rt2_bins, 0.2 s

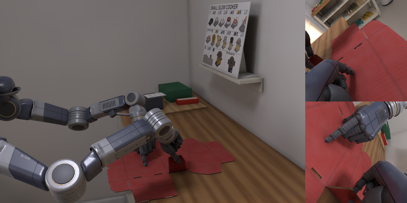R 690 -110 917, 47 4 -88, -1 100 4, 5, tips 15 31 124, 16 59 126, 6 44 74, -10 40 66, -21 39 60. L 584 28 871, 1 -2 -100, -7 100 -2, 73, tips 15 13 121, 16 -106 123, 6 -43 75, -10 -40 66, -21 -39 59. Base. Camera 445 -1094 1421, 17 95 -28, 98 -19 -6

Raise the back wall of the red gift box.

0 128 128 128 125 128 128 254 128 130 128 128 126 128 128 128 128 128 128 128 128 128 128 128 128 128 128 128 128 51 128 128 128 128 128 128 128 128 128 128 128 128 128 128 128 128 128 128
